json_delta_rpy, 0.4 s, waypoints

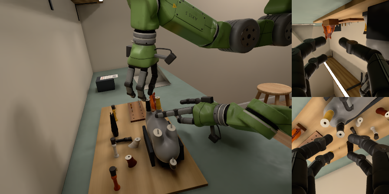R 613 -216 172, 12 -18 -98, 72 70 -4, 25, tips 18 -20 147, 18 21 146, -18 20 146, -18 -21 146. L 494 -216 79, 37 -90 -22, 93 37 7, 21, tips 18 4 145, 18 -33 147, -18 -33 146, -18 107 125. Base. Camera 733 260 359, -24 -89 -38, -94 31 -12

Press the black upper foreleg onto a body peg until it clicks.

{"right": {"position": {"x": 1.3, "y": 0.6, "z": -2.8}, "rotation": {"roll": 0.0, "pitch": 0.1, "yaw": 0.0}, "grip": 0.06, "thumb": {"thumb_x": 0.0, "thumb_y": 10.7, "thumb_z": 0.0}, "index": {"index_x": 0.0, "index_y": -8.5, "index_z": 0.0}, "middle": {"middle_x": 0.0, "middle_y": -8.6, "middle_z": 0.0}, "ring": {"ring_x": 0.0, "ring_y": 8.6, "ring_z": 0.0}}, "left": {"position": {"x": -1.8, "y": 1.4, "z": -12.6}, "rotation": {"roll": -1.1, "pitch": 4.2, "yaw": 0.2}, "thumb": {"thumb_x": 0.0, "thumb_y": 0.5, "thumb_z": 0.2}, "index": {"index_x": 0.0, "index_y": -0.1, "index_z": -0.1}, "middle": {"middle_x": 0.0, "middle_y": -0.3, "middle_z": 0.2}, "ring": {"ring_x": 0.0, "ring_y": -0.6, "ring_z": 0.6}}, "base": {"forward": -0.2, "left": -0.2, "turn_left": 0.0}}
